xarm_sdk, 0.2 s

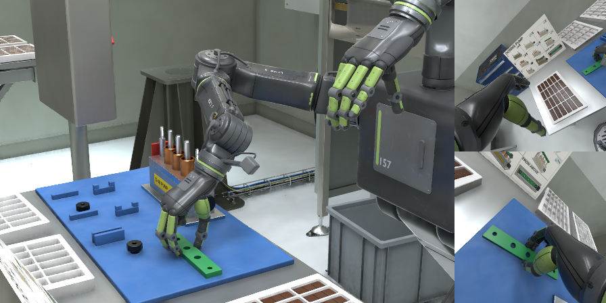R 508 -118 28, 0 0 -100, 100 0 0, 27, tips 15 25 124, 24 67 125, 6 68 125, -10 40 64, -21 39 57. L 372 210 343, 0 0 -100, -100 0 0, 96, tips 15 12 123, 21 -106 124, 4 -106 125, -13 -107 122, -28 -104 102. Base. Camera 1031 991 625, -46 -83 -32, -87 49 -1
right.set_servo_cartesian([508.5, -118.4, 28.4, 179.7, 0.0, 90.1])
right.set_gripper_position(243)
right.move_thumb(15.0, 25.1, 124.3)
right.move_index(23.9, 67.3, 125.3)
right.move_middle(6.4, 67.7, 124.6)
right.move_ring(-9.8, 40.2, 63.5)
right.move_little(-21.3, 39.4, 57.2)
left.set_servo_cartesian([372.0, 209.6, 342.8, 179.9, -0.1, -89.9])
left.set_gripper_position(850)
left.move_thumb(15.0, 12.0, 123.1)
left.move_index(21.1, -105.6, 124.2)
left.move_middle(4.0, -106.2, 125.3)
left.move_ring(-12.6, -106.9, 121.5)
left.move_little(-28.2, -104.4, 102.2)
base.move(0.0, 0.0, 0.0)

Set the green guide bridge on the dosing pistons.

right.set_servo_cartesian([508.4, -118.3, 29.3, 179.7, 0.0, 90.1])
right.set_gripper_position(110)
right.move_thumb(16.0, 42.1, 120.3)
right.move_index(22.9, 57.3, 123.3)
right.move_middle(6.3, 61.5, 122.2)
right.move_ring(-9.8, 40.2, 60.2)
right.move_little(-20.2, 40.4, 54.9)
left.set_servo_cartesian([372.0, 209.5, 342.7, 179.9, -0.1, -89.9])
base.move(0.0, -0.1, 0.0)
